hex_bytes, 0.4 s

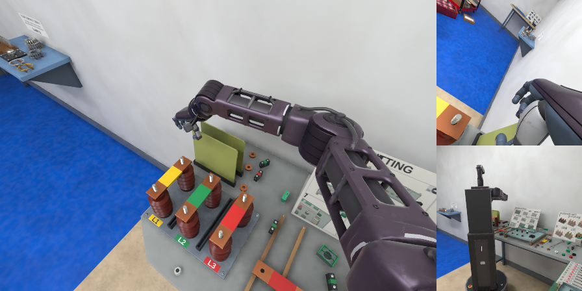R -95 478 464, 0 100 0, -75 1 66, 33, tips 13 8 92, 13 71 92, 5 36 62, -8 34 56, -18 32 50. Base. Head -9 49. Camera 705, 0 75 66, 100 0 0

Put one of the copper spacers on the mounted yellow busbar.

8007FC7FB8008008009728008008008008008008008008008008008008008008009FD7E074B800800
